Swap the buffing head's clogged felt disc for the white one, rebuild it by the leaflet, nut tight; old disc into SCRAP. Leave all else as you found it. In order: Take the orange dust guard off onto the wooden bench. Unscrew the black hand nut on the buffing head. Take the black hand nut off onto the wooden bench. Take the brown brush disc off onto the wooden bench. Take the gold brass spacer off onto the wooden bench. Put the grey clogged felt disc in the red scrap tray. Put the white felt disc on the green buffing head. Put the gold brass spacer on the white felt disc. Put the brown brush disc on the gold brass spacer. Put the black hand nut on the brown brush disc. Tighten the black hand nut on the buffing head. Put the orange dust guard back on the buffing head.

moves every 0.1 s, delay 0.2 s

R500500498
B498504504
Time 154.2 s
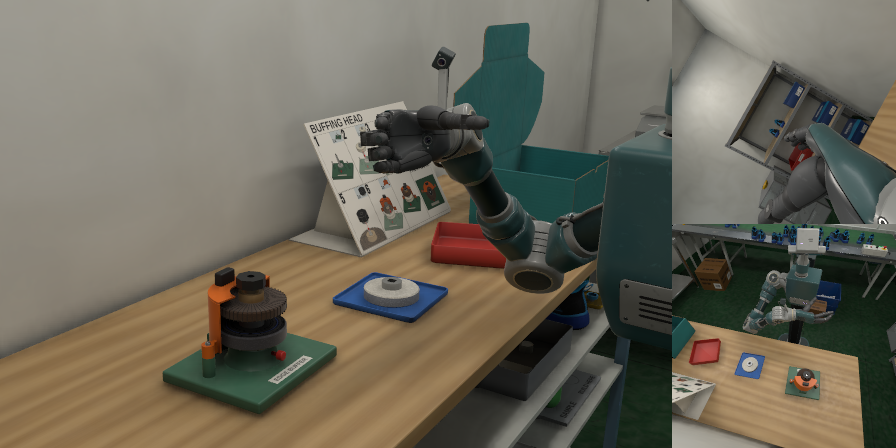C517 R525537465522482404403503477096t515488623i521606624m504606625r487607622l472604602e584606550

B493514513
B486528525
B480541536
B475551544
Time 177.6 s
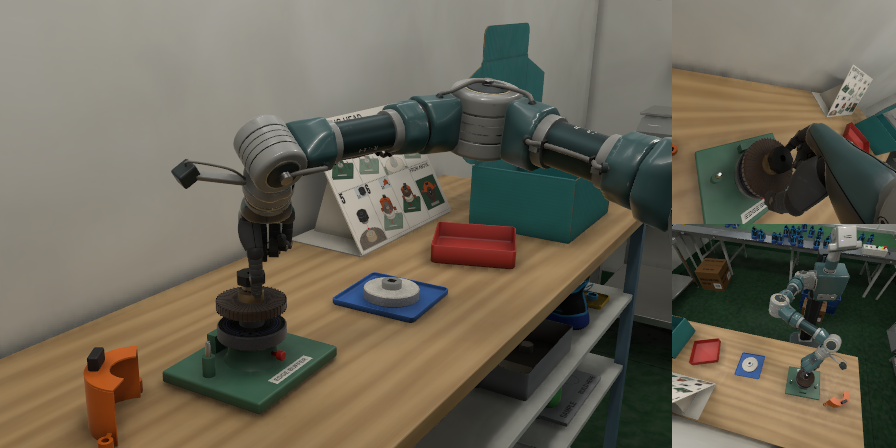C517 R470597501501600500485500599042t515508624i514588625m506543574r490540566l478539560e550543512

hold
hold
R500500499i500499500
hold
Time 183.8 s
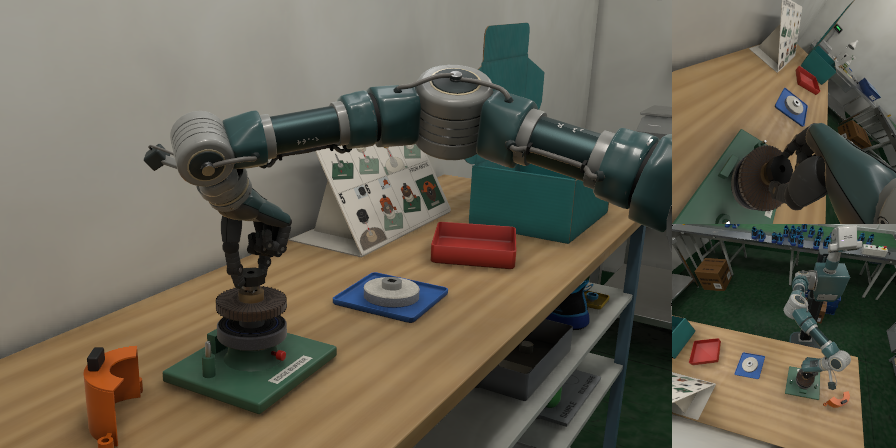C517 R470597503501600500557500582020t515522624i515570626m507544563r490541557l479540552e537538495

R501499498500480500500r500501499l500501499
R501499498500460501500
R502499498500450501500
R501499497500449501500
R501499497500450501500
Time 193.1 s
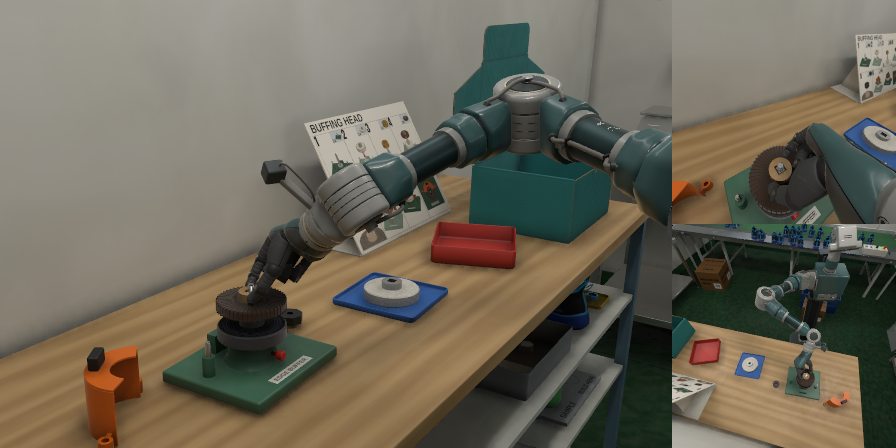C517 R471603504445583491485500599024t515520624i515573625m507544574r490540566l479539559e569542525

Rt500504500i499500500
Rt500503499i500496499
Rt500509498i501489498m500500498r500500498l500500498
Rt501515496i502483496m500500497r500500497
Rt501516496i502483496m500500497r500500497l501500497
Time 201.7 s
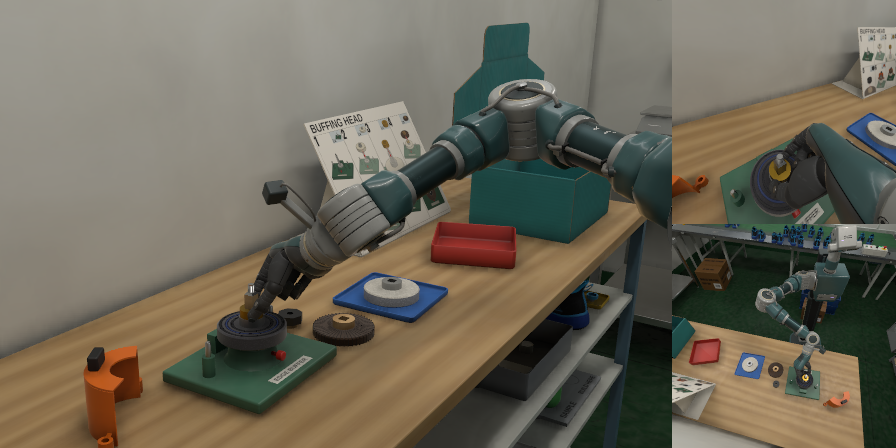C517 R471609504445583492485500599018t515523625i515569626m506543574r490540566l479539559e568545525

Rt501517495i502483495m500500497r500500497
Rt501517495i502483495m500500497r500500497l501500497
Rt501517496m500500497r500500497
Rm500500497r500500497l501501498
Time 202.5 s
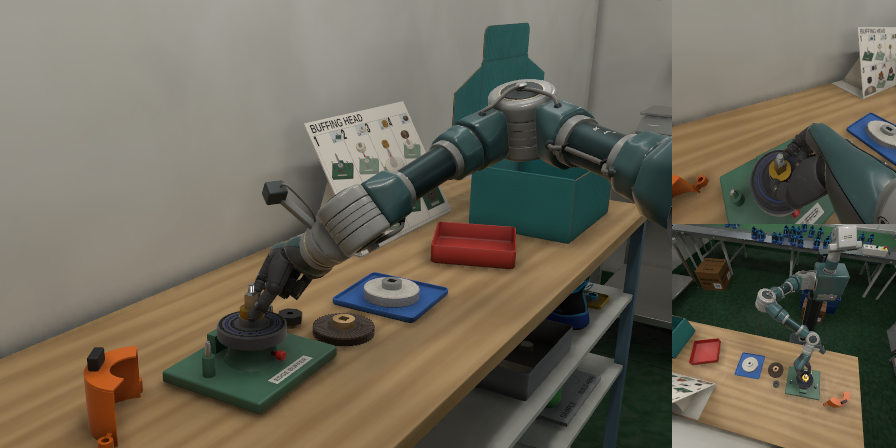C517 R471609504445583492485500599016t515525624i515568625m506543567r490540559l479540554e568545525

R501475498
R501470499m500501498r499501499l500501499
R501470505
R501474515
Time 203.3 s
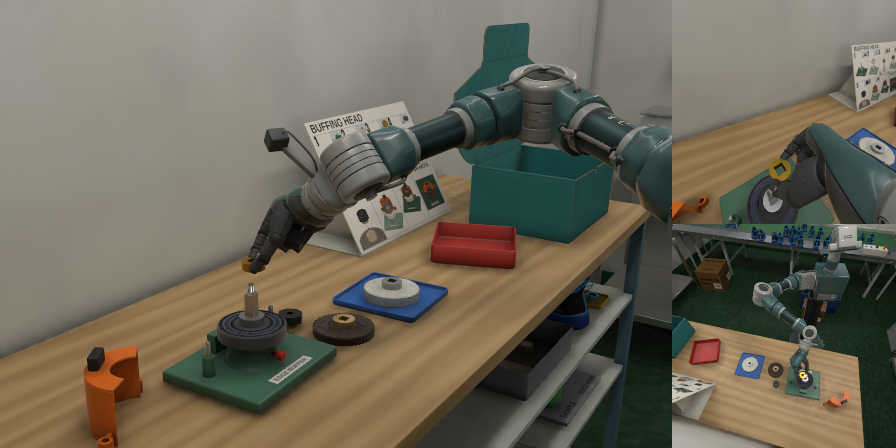C517 R471594513445583491485500599017t515525624i515568625m506545562r490543556l478541551e575539527

R502501553500500501500e520504508
R503502553e517507507
R503510551e511509505
R502518548
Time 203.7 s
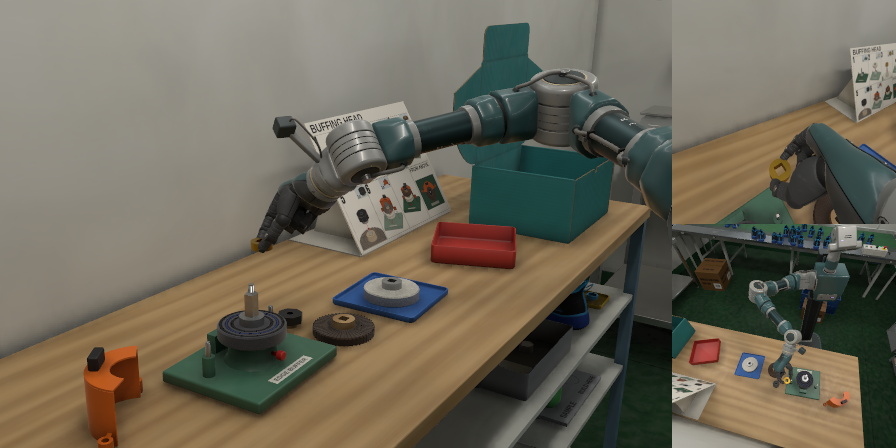C517 R473594535445583491484500599017t515525624i515568625m506545562r490543556l478542551e583541531

R502528542
R502537534
R502544523
R501546513
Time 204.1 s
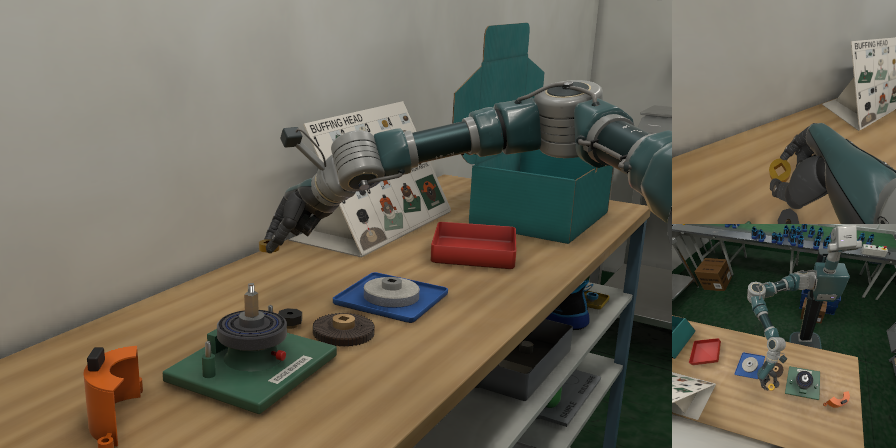C517 R474606556445583491484500599017t515525624i515568625m506545562r490543556l478542551e587547532

R501543505
R500537501
R501528499
R501520498e492507498
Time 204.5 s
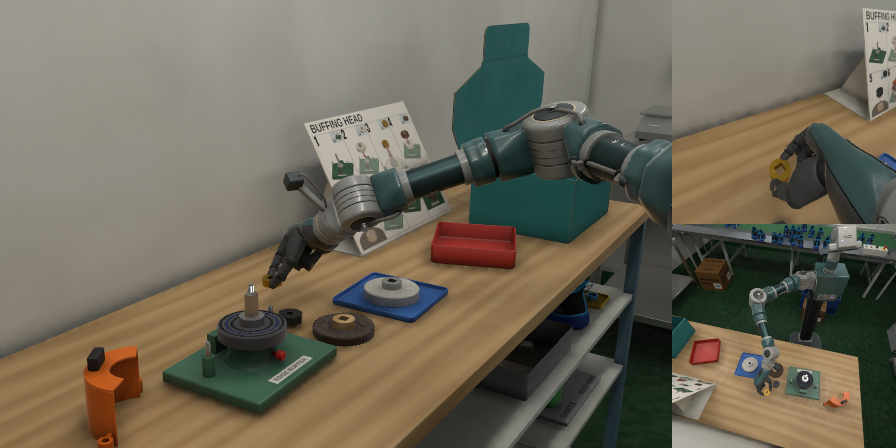C517 R474624560445583491484500599017t515525624i515568625m506545562r490543556l478542551e583555532

R501514498
R500509499t502513497i502487497
R501505499t501504499i501496499
Rt500499500i500501500
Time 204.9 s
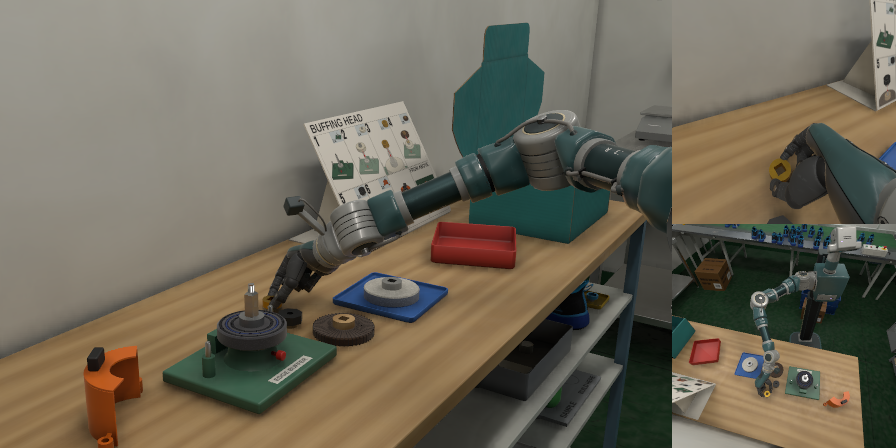C517 R474631560445583491484500599017t515524624i515568625m506545562r490543556l478542551e581557531

Rt500499500i500501500
Rt500498500i500501500
Rt500498500i500502500
hold
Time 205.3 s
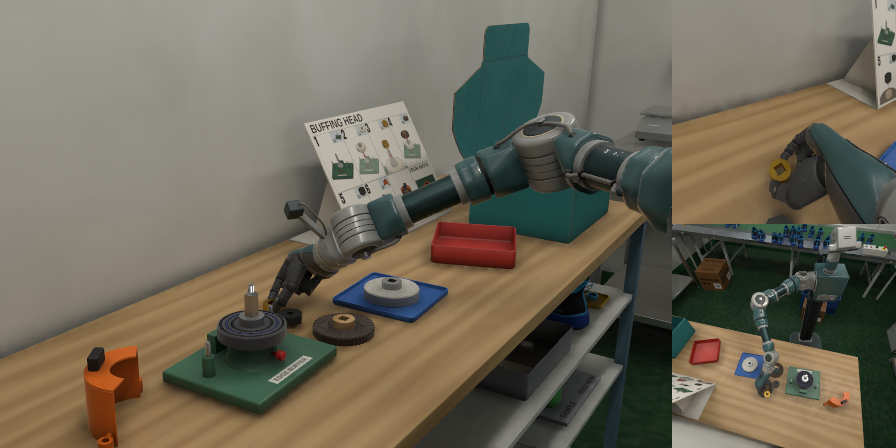C517 R474631560445583491484500599020t515523624i515570625m506545562r490543556l478542551e581558531

Rm500500501r500499501l500500501
Rt500498500i500503500m500499505r500498504l500499504
R500497498t500495500i500506500m500498507r500499503l501497504
R500496498m500498508r500499506l500499504
Rm500500506l500500503
Rm500500504l500500503
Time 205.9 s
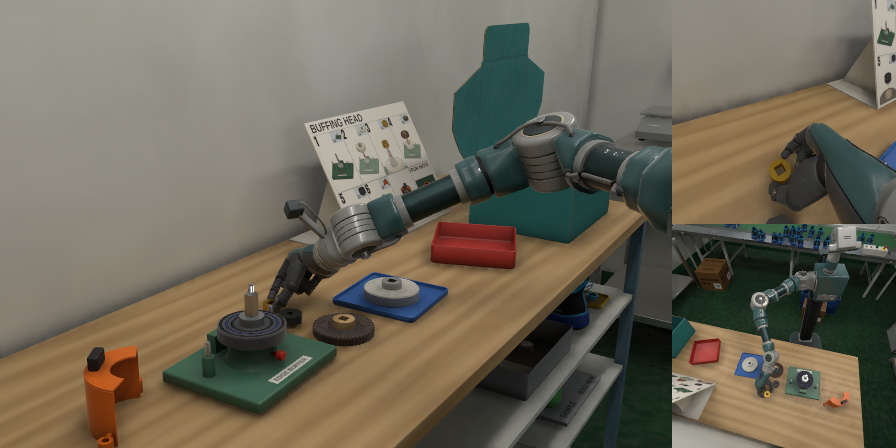C517 R474631560445583491484500599027t515518624i515576625m506543568r490542559l478539555e581557531

R501499499r500500502
Rm500500501r500500502l501500502
R501498499
R501492499m500500501r500500501
R501483498r500499501
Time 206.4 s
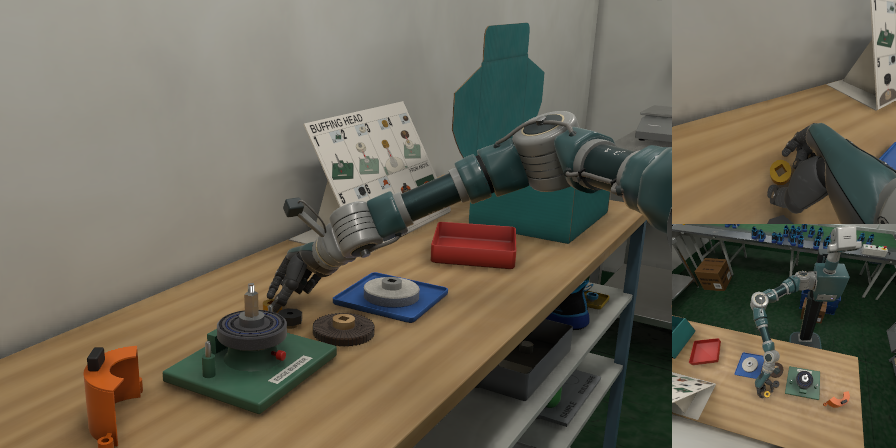C517 R474630560445583491484500599029t515516624i515578625m506543574r490541565l478539559e581557531

R501473498
R501465498l500499501
R501457494
R500451488
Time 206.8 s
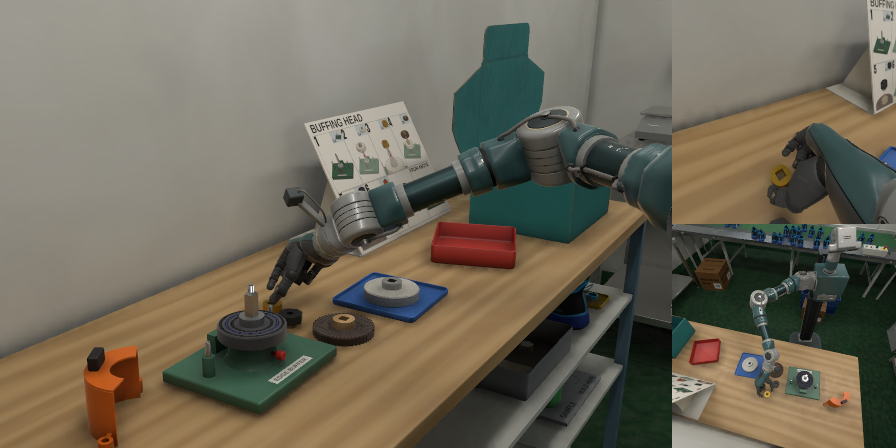C517 R474623560445583491484500599029t515516624i515578625m506543574r490540566l479540559e584553532

R500450478
R500454468e503480499
R499464457e500483498
R498474449e493486496
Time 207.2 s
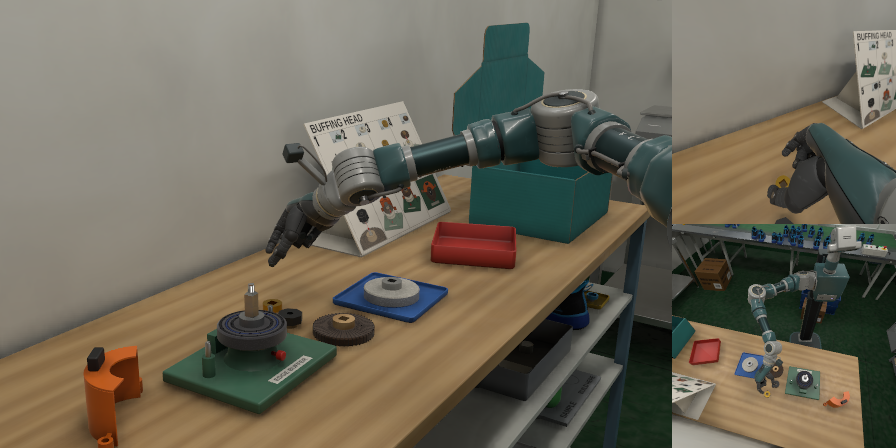C517 R474606556445583491485500599029t515516624i515578625m506543574r490540566l479539560e587548532

R498486445e489491495
R499493443e485493494
R499498442e482495493
R499501442e478495491
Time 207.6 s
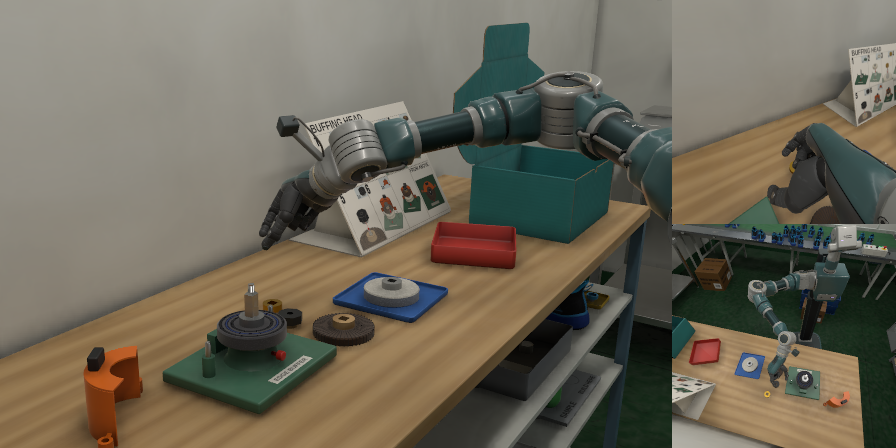C517 R473594537445583492485500599029t515516624i515578625m506543574r490540566l479539560e585541531

R499506446
R499511452
R500520466
R500525479
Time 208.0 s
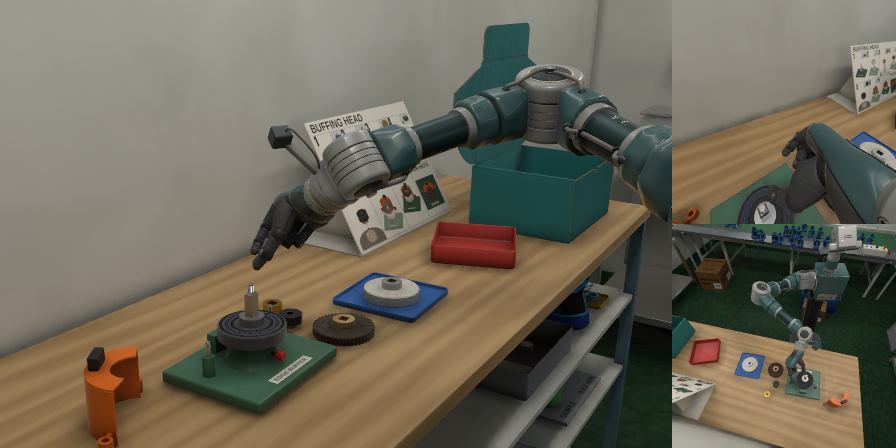C517 R471595514444583492485500599029t515516624i515578625m506543574r490540566l479539560e576539528

R501524491
R501517496
R501508498
hold
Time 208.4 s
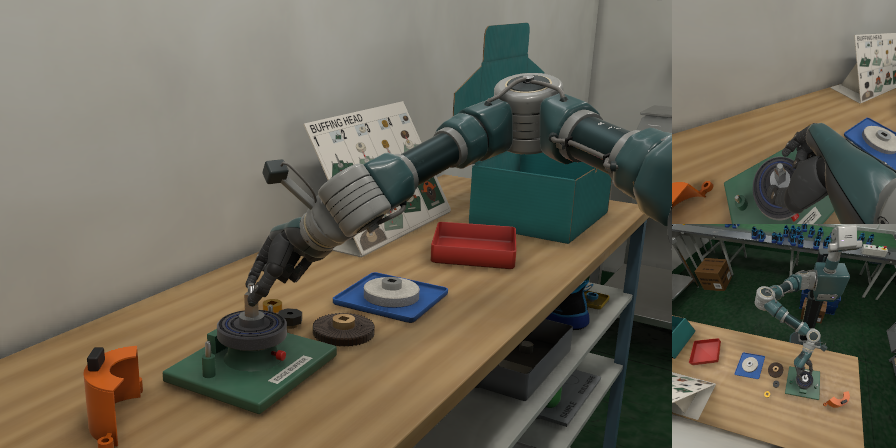C517 R471605504444583491485500599029t515516624i515578625m506543574r490540566l479539560e569544525

hold
R500506499
R500512499501500499500
R500516499
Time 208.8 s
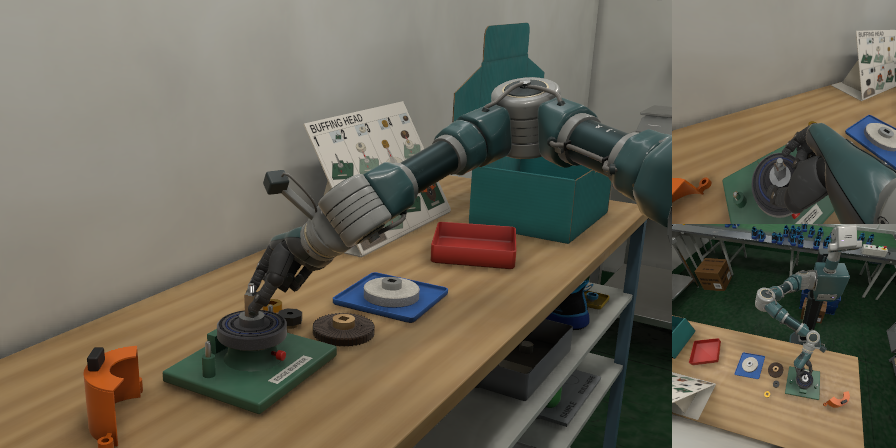C517 R471607504444583491484500599029t515516624i515578625m506543574r490540566l479539560e569544525

R500513499
R501508499
hold
hold
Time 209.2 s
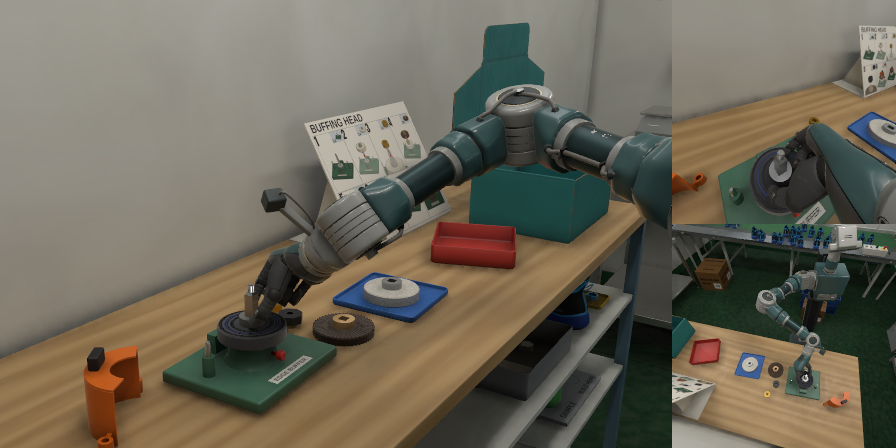C517 R471612504445583492484499599029t515516624i515578625m506543574r490540566l479539560e568547525

Rt500503500i500497500
Rt500505500i500495500
Ri500495500
Rt500504500i500495500
Rt500504500i500495500
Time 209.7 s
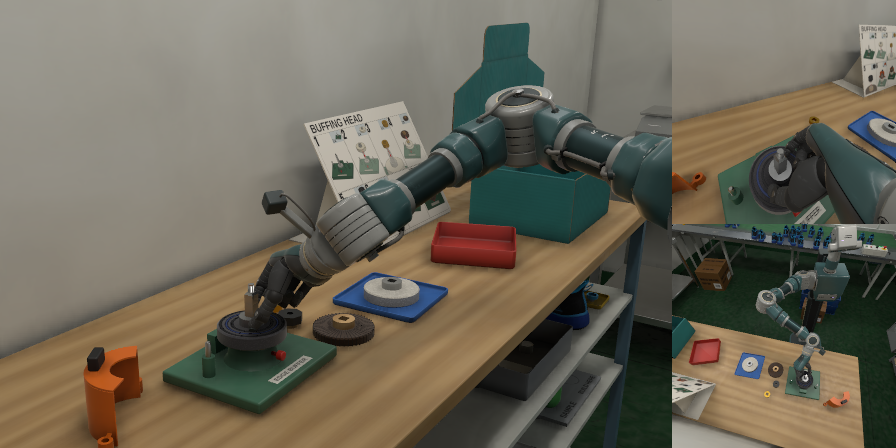C517 R471612504445583492484499599026t515518624i515575625m506543574r490540566l479539560e568547525

Rt500504500i500495500
Rt500504500i500499500
Rt501505499i501493499m500500499l500501499
Rt501511498i502487497m500500497r500500497l501500498
Rt501516496i502481495l501500497
Ri502483495m500500497r500500497l501500497
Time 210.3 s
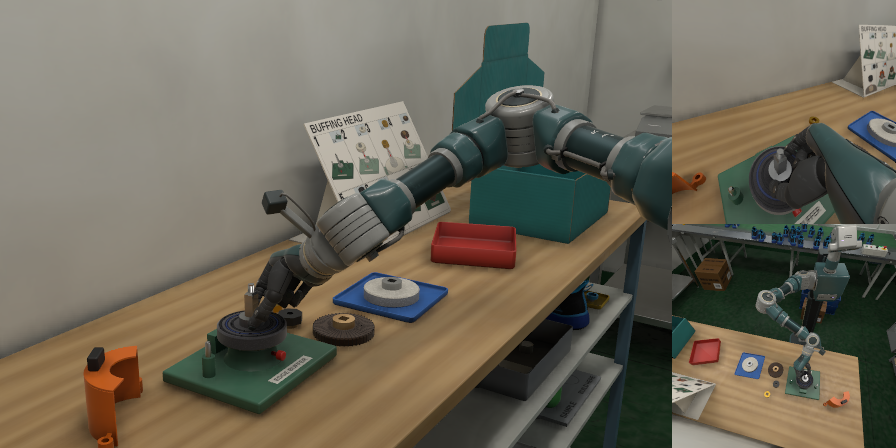C517 R471612504445583492484499599019t515523624i515571626m506543574r490540566l478539560e568547525

Rt501518496i502482495m500500497r500500497
Rm500500497r500500497l501500498
Rm500500497r500500497l500500498
hold
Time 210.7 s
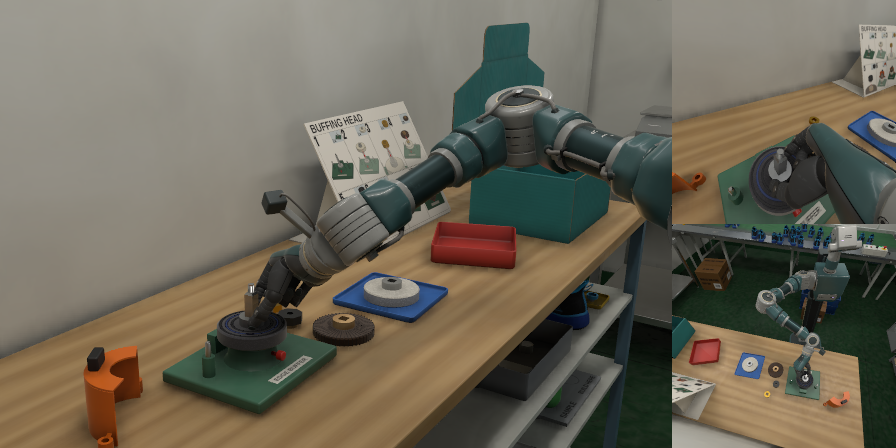C517 R471612504445583492484499599017t515524624i515569625m506543570r490540562l479539556e568547525

R500498499t502518495m500500497r500501497l500501498
R500492499
R500484499m500500497l500501498e501490499
R501475498
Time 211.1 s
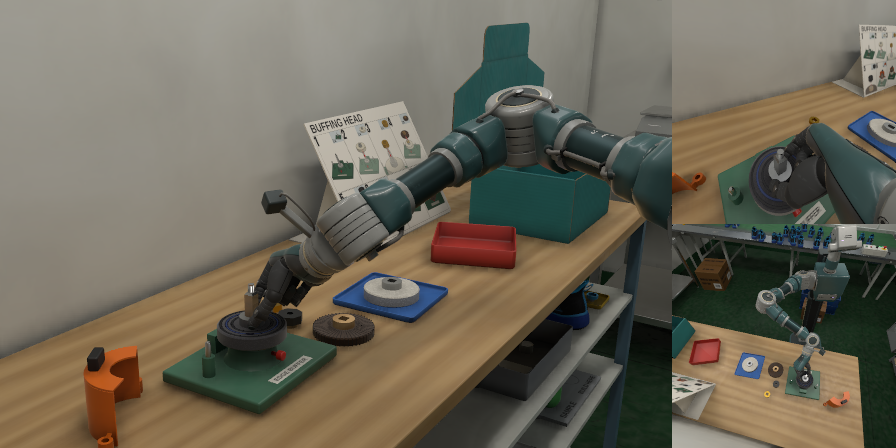C517 R471612504445583492484499599017t515524624i515569625m506543566r491540558l479540553e568547525

R501468498m500501498r499501499l500501499
R501464498
R502463500
R506467505500501500500m500501500r500501499l500501499
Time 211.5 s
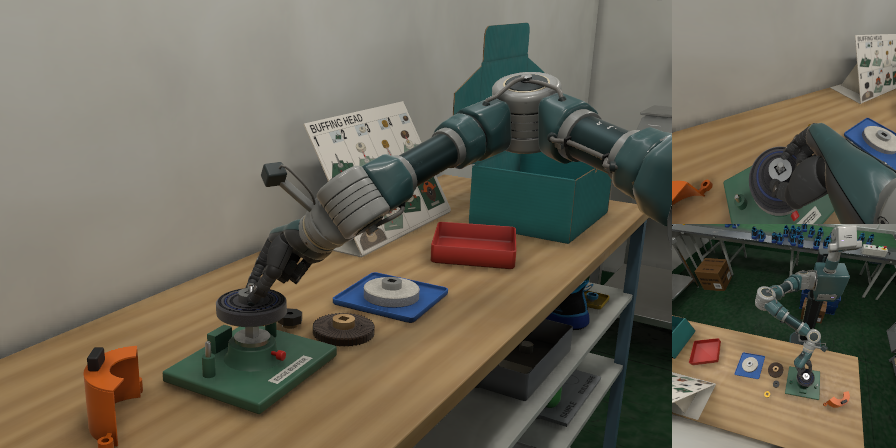C517 R471602504445583492485499599017t515524624i515569625m506544563r490541557l478541552e569542525

R511473512500503500500
R520484524500505500500
R528494534500506500500
R533499541500507500500e539504515
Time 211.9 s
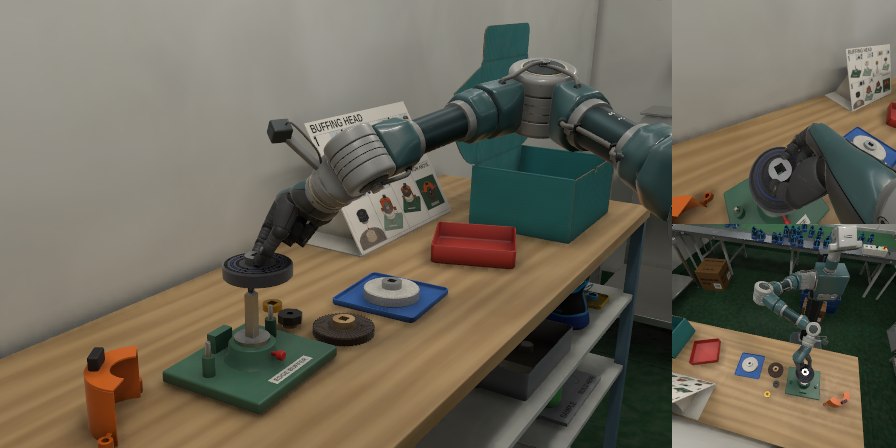C517 R474589507445583493487500599018t515524624i515569625m506545563r490542556l478542551e574537526

R534499543500508500500e540504513
R533499542500508500500
R534500542500508500500
R534500543500508500500
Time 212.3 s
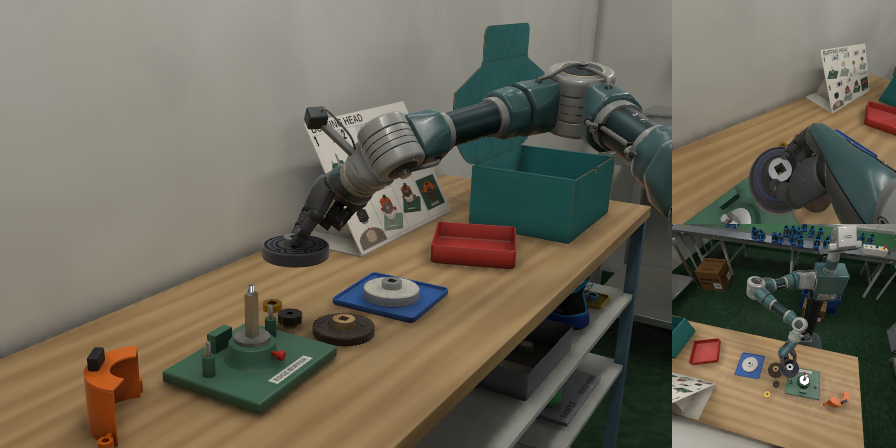C517 R489589527444583500499500600018t515524624i515569625m506545563r490542556l478542551e593539533

R534499543501508500500
R534499543501508500500
R534499542500508500500
R533499542500508500500
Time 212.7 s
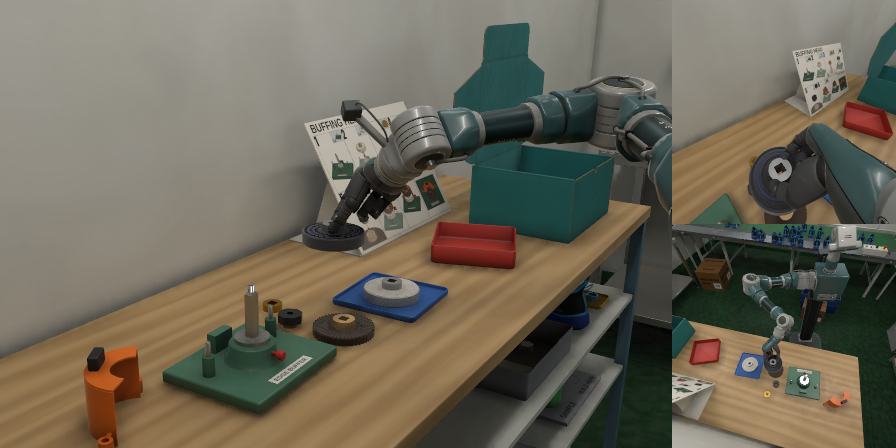C517 R504589545445583506510500599018t515524624i515569625m506545563r490542556l478542551e609545535

R533499543500508500500
R533499543501508500500
R534499543501508500500
R534499542501508500500t501517495r500501500
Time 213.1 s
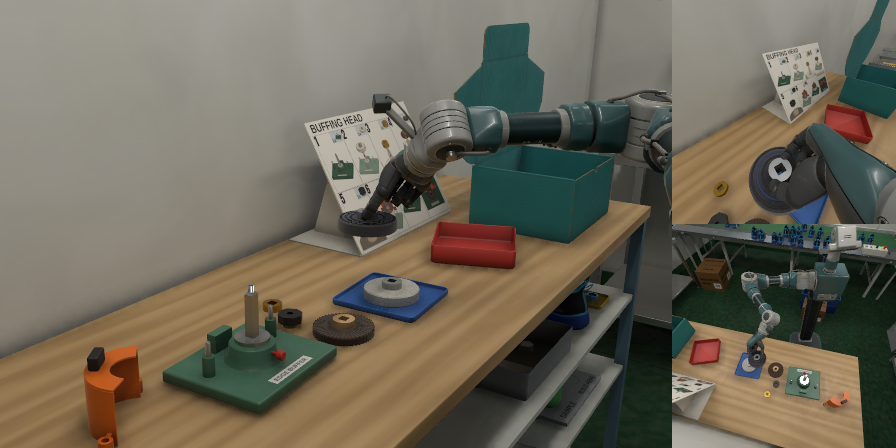C517 R518589564446583512522500598018t515524624i515569625m506545563r490542556l478542551e623550534

R534499543500508500500
R534499543500508500500
R534499543500508500500
R533499543501508500500
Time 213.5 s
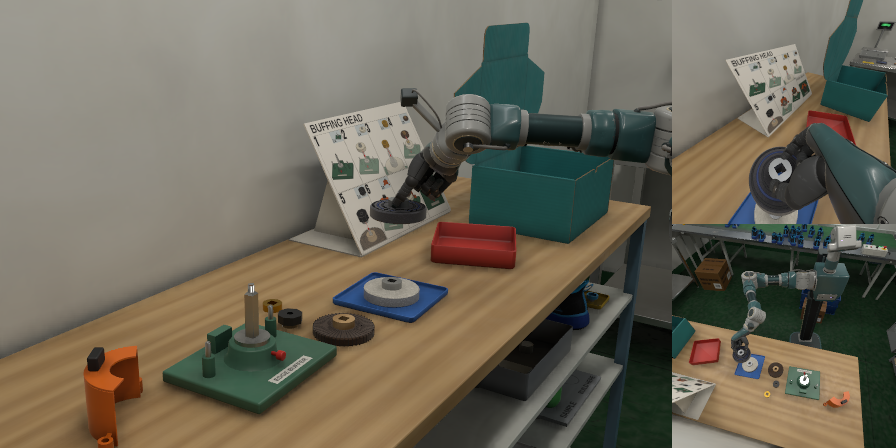C517 R533589582448583518532500595018t515524624i515569625m506545563r490543556l478542551e632554532

R533498543501508500500
R534499542500508500500
R534499542500508500500
R534499543501508500500
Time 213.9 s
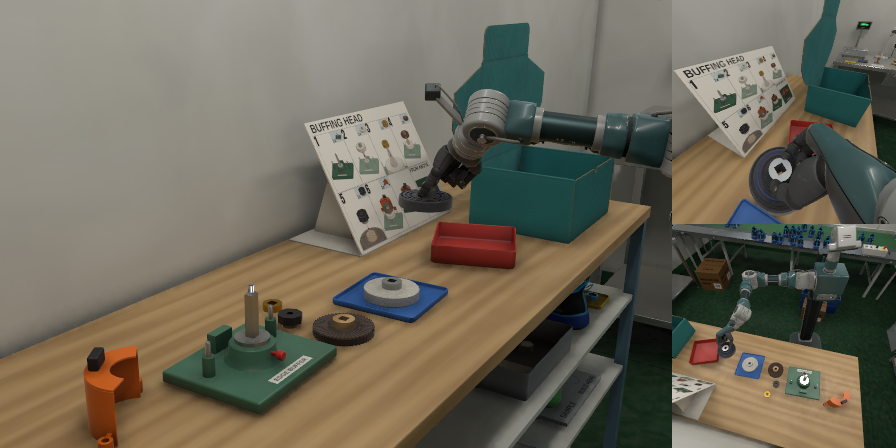C517 R545589598450583523541500591018t515524624i515569625m506545563r490543556l478542551e636556531

R534498543501508501500
R533499543501508501500
R533502542501508500500
R532509541501508500500
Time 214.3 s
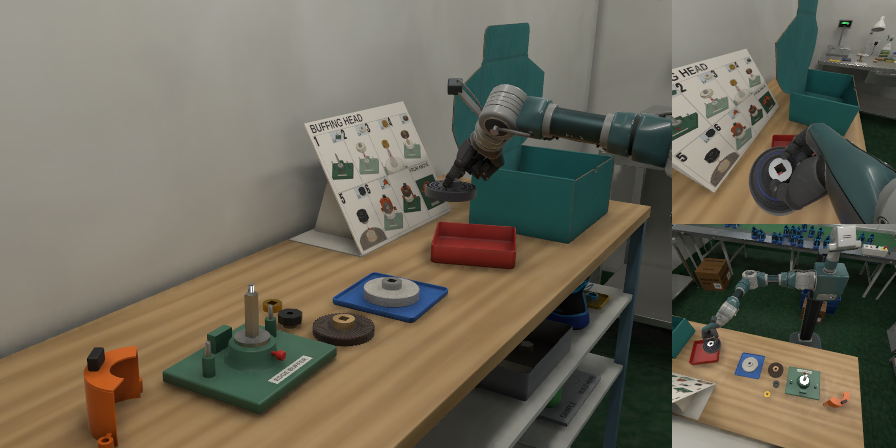C517 R560589616452583528551500586018t515524624i515569625m506545563r490543556l478542551e638556530

R530518538500508500500
R524528531500507500500
R518535522501505500500
R511536511501503500500
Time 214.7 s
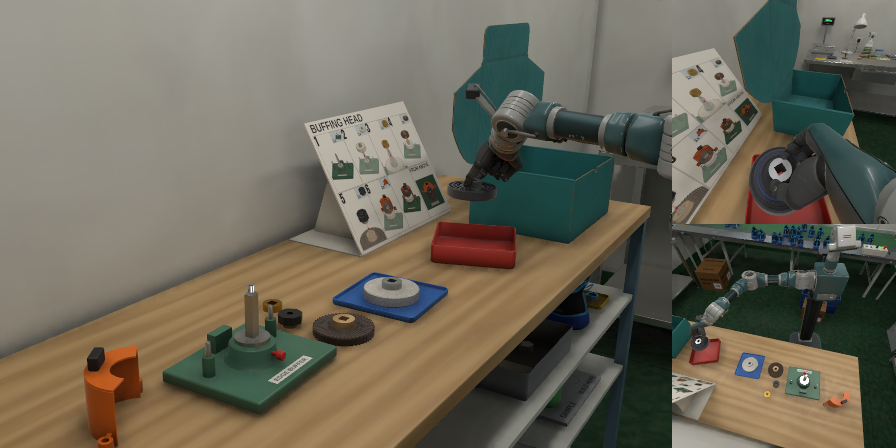C517 R573595633456583533560500580018t515524624i515569625m506545563r490543556l478542551e634556531

R506532504
R502524500
R501517498
R501508498
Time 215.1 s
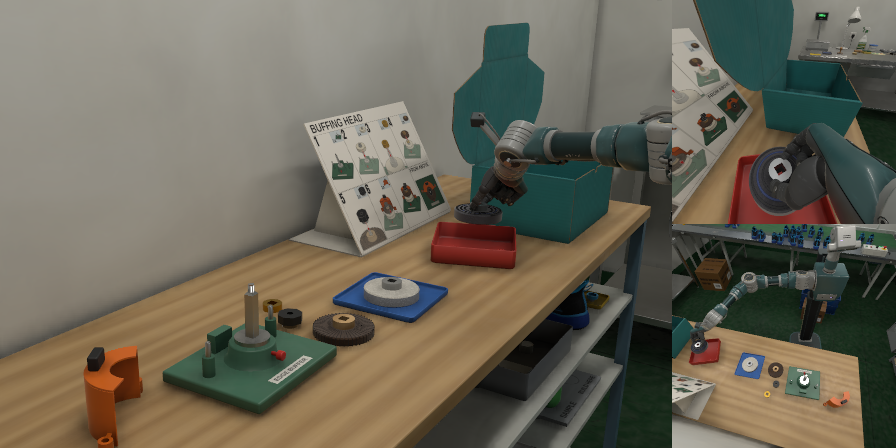C517 R578610639457583535563500578018t515524624i515569625m506545563r490543556l478542551e630556533

hold
hold
hold
hold
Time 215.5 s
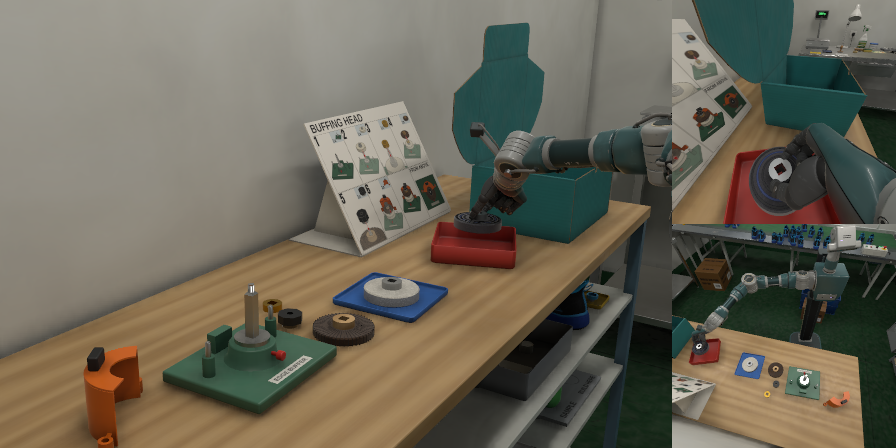C517 R578613639457583535563500578018t515524624i515569625m506545563r490543556l478542551e629557533

R500498497
R500497497
Re494495502
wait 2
R500504495
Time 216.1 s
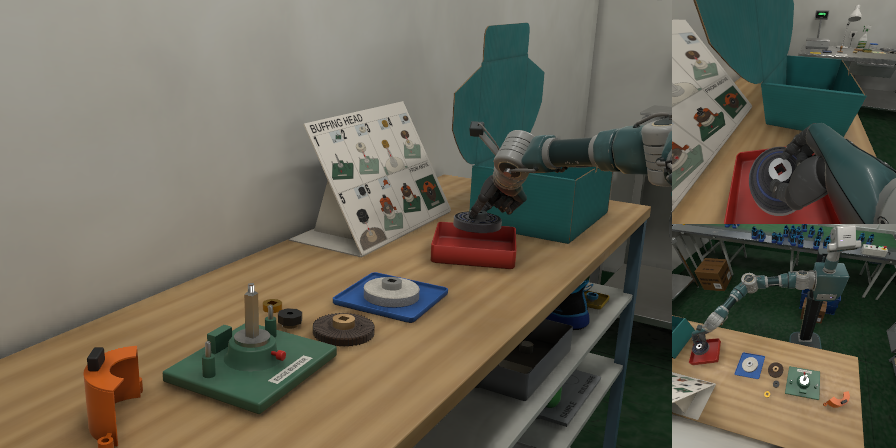C517 R578612639457583535563500578018t515524624i515569625m506545563r490543556l478542551e629557533

R499510492
R498517490
R498521490
R499520492
R500515495
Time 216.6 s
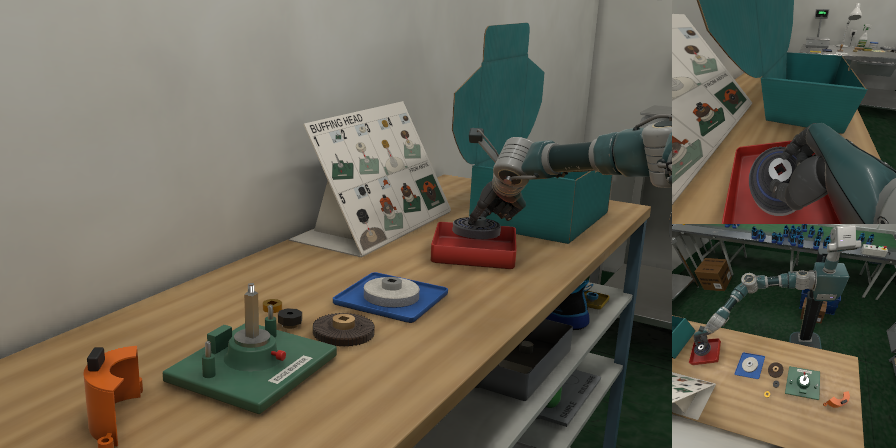C517 R577618636457583535563500578018t515524624i515569625m506545563r490543556l478542551e629557533

R501511497
R501508498t501513497i502486496
R500504498t500504499i501495499
Rt500499500i500501500
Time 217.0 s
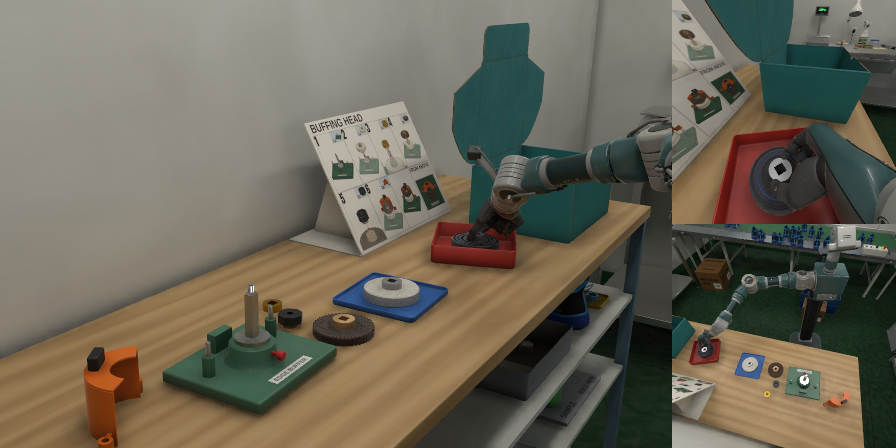C517 R576624635457583535563500578018t515524624i515569625m506545563r490543556l478542551e628558533

Rt500499500i500501500
Rt500499500i500502500
Rt500498500i500502500
hold
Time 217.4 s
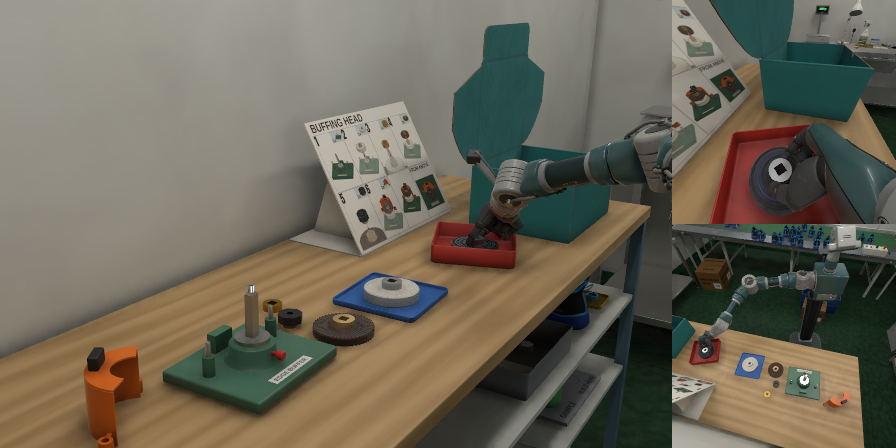C517 R576625635457583535563500578022t514521624i515571625m506545563r490543556l478542551e628558533

hold
Rt501498500i500503500m500499505r500499502l500498504
R501497498t501495500i500506500m500500506r500498506l500499503
R501496498m500500506r500498506l501498505
Rm500500506r500500502l500500503
Rm500499505r500499503l500500503
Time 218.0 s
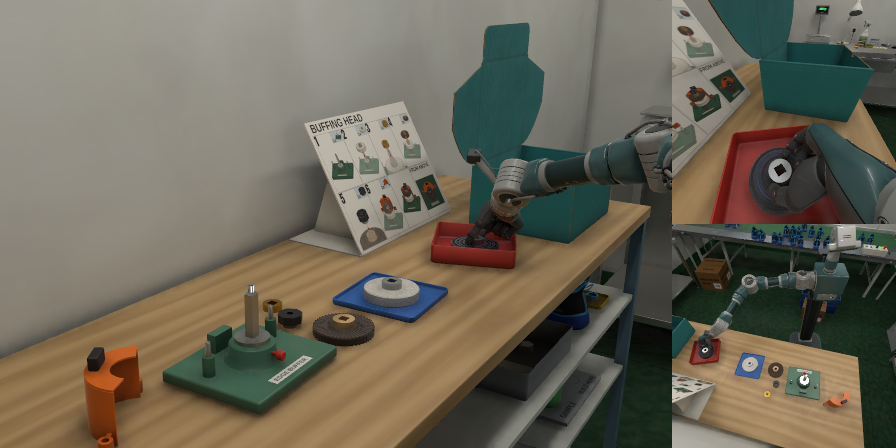C517 R576625635457583535563500578029t515517624i515577625m506545568r490541560l478541554e628558533

Rr500499503l500500502
hold
Rr500500502l500500501
hold
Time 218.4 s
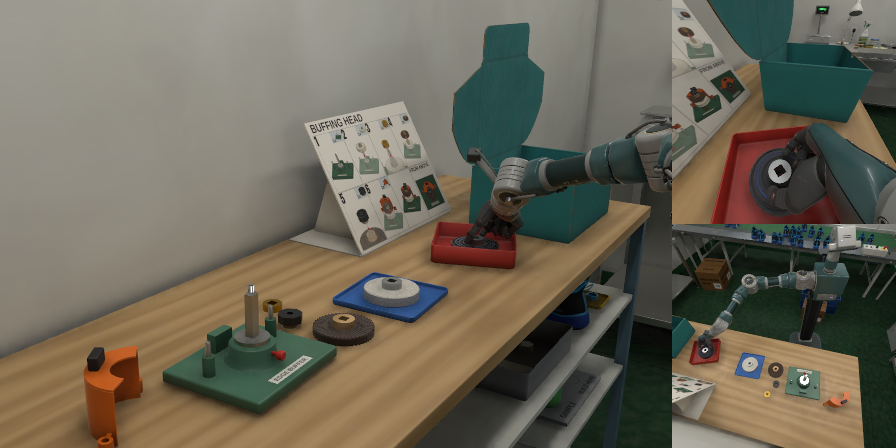C517 R576624635457583535563500578031t515515624i515578625m506544574r490540565l478540558e628558533

Rl501500501
Rl501499501
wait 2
R501493498t500501500i500499500
R501485498
R501475497
R500467497
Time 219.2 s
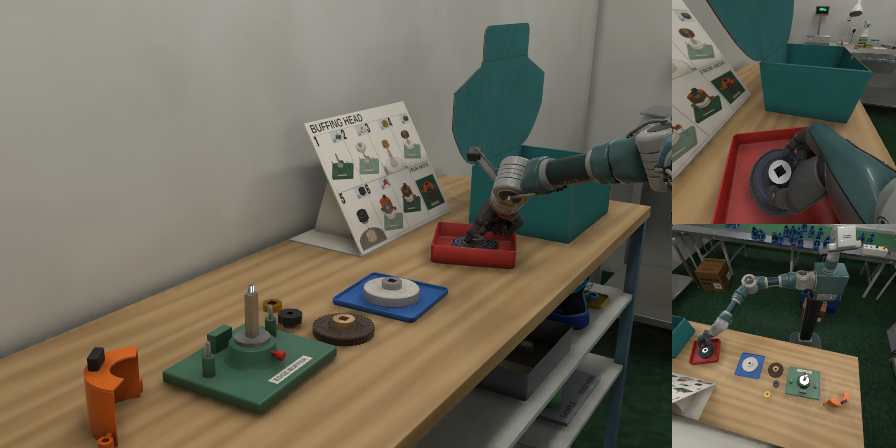C517 R576623635457583535563500578030t515515624i515578625m506544574r490540566l479539559e628558533

R497461493500498500500
R491460486500495500500
R482470474500491500500
R474483463500486500500
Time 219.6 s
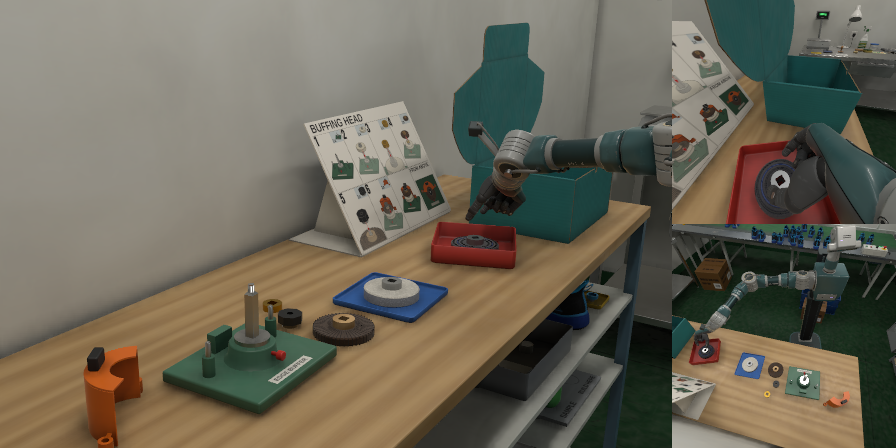C517 R575609634456583534561500579030t515516624i515578625m506544574r490540566l479539559e633557532

R470493457500484500500
R469497456500484501500
R468499456500483501500
R468499456500483500500
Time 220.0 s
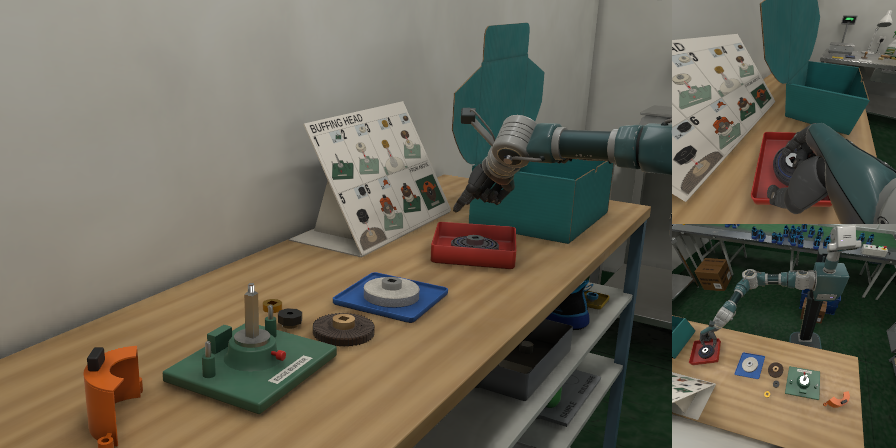C517 R562603617450583524543500590030t515516624i515578625m506544574r490540566l479539559e641557529

R469499457500483500500
R469500457500483500500
R469499457500483501500
R468499456500483501500
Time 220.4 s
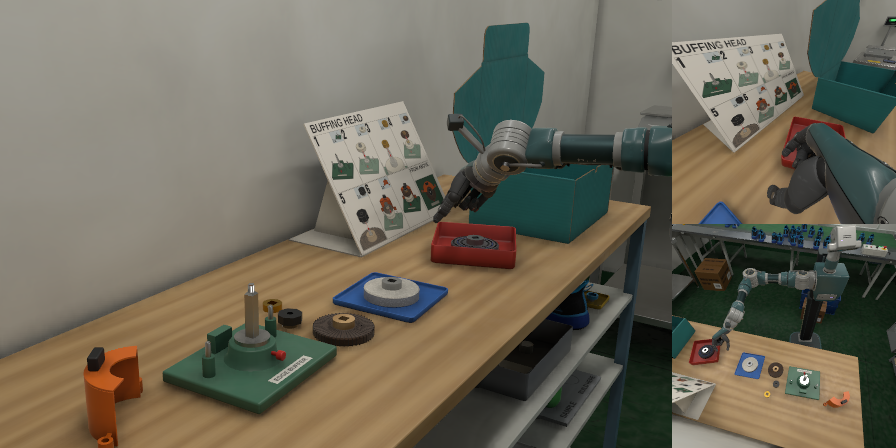C517 R548603599446583512520499598030t515516624i515578625m506544574r490540566l479539559e643557528

R468501456500484500500
R469505458499484500500
R473514464499486500500
R479522471500489501500
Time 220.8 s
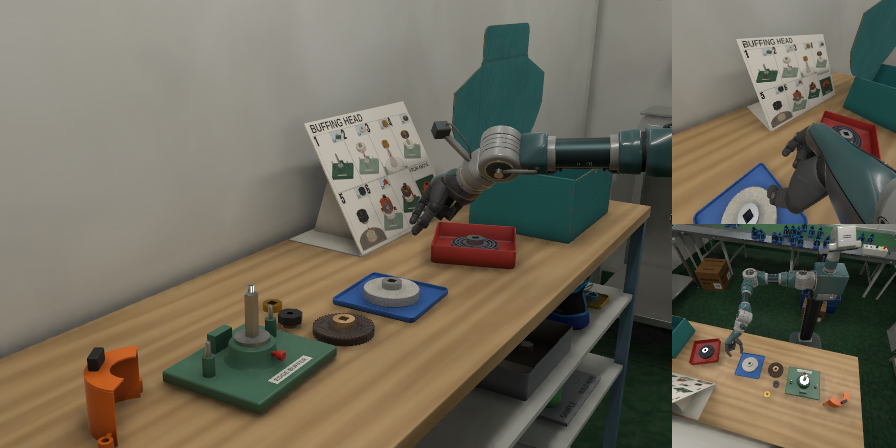C517 R536604584444583500500500600030t515516624i515578625m506544574r490540566l479539559e642557528

R487528480500493501500
R494528489500496500500
R498522495
R500515497
